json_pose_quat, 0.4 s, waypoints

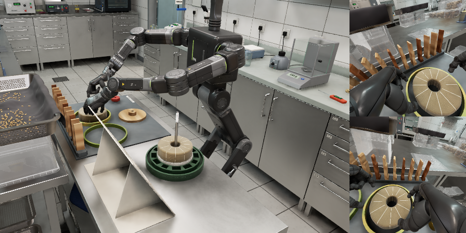R 590 -188 99, 14 40 -90, 94 -33 0, 40, tips 15 9 124, 15 84 125, 6 43 74, -10 40 67, -22 39 59. L 634 -55 83, -2 -42 -91, -100 5 0, 40, tips 15 -9 125, 15 -84 125, 6 -44 75, -10 -40 66, -21 -39 59. Base. Camera 869 1309 741, -41 -80 -45, -90 43 5
{"right": {"position": [0.590, -0.188, 0.099], "rotation": [0.127, -0.796, -0.564, -0.179], "gripper": 0.040, "thumb": [0.015, 0.009, 0.124], "index": [0.015, 0.084, 0.125], "middle": [0.006, 0.043, 0.074], "ring": [-0.010, 0.040, 0.067], "little": [-0.022, 0.039, 0.059]}, "left": {"position": [0.634, -0.055, 0.083], "rotation": [0.157, 0.672, -0.708, 0.149], "gripper": 0.040, "thumb": [0.015, -0.009, 0.125], "index": [0.015, -0.084, 0.125], "middle": [0.006, -0.044, 0.075], "ring": [-0.010, -0.040, 0.066], "little": [-0.021, -0.039, 0.059]}, "base": [0.000, 0.000, 0.000]}

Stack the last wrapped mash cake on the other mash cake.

{"right": {"position": [0.597, -0.222, 0.083], "rotation": [0.118, -0.809, -0.547, -0.179], "gripper": 0.039, "thumb": [0.015, 0.010, 0.124], "index": [0.015, 0.085, 0.125], "little": [-0.021, 0.039, 0.059]}, "left": {"position": [0.634, -0.054, 0.083], "rotation": [0.156, 0.673, -0.708, 0.150], "little": [-0.020, -0.039, 0.060]}}
